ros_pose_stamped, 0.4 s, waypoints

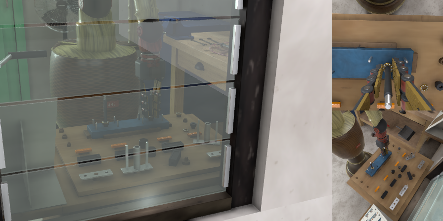R 481 41 72, 4 0 -100, 0 100 0, 20. Base. Camera 1772 -566 596, -83 43 -34, 45 89 2
pose: {position: {x: 0.4812, y: 0.0411, z: 0.0724}, orientation: {x: 0.001, y: 1.000, z: -0.001, w: 0.022}}
gripper: {position: 0.0196}
base: {forward: 0.0000, left: 0.0000, turn_left: 0.000}

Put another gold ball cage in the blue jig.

pose: {position: {x: 0.4807, y: 0.0414, z: 0.0710}, orientation: {x: 0.001, y: 1.000, z: -0.002, w: 0.021}}
gripper: {position: 0.0308}
base: {forward: 0.0001, left: 0.0000, turn_left: 0.000}
